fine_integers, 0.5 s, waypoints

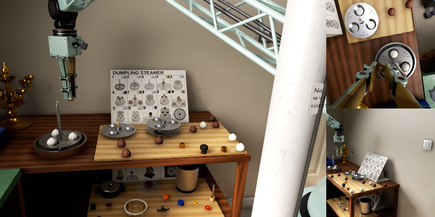R 878 605 228, 2 0 -100, -94 33 -1, 24. Camera -272 401 546, 93 -16 -32, -16 -99 3
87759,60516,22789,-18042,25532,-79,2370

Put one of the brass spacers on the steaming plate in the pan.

81467,64713,26023,-16200,26878,-15,1414
